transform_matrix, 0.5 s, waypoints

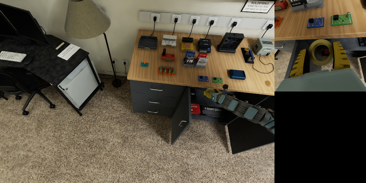R 517 -386 882, 32 -69 -65, -91 -42 0, 71. Base. Camera 832 339 1843, 19 -49 -85, -94 -33 -2
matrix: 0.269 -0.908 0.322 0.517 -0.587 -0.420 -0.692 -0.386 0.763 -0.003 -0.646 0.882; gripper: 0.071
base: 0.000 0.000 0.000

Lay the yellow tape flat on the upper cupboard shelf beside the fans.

matrix: 0.269 -0.908 0.322 0.517 -0.587 -0.419 -0.692 -0.386 0.763 -0.003 -0.646 0.883; gripper: 0.062
base: -0.034 -0.006 0.000
